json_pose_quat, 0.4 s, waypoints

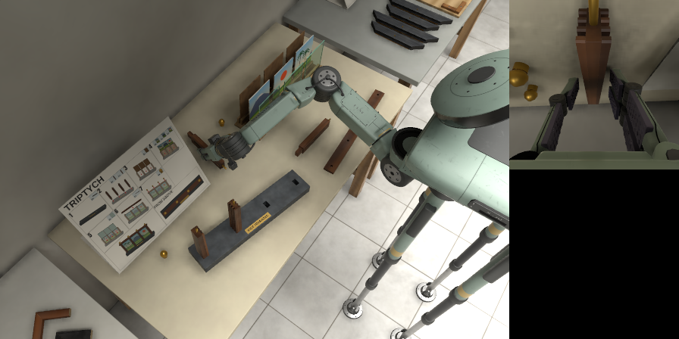R 828 255 36, 63 -12 -77, 18 98 0, 42. Base. Camera 157 883 1360, 31 -42 -85, -81 -59 0
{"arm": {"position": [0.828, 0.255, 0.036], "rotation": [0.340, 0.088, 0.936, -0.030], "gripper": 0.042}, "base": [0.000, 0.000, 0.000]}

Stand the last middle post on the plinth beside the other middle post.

{"arm": {"position": [0.829, 0.255, 0.032], "rotation": [0.341, 0.087, 0.936, -0.029], "gripper": 0.011}}
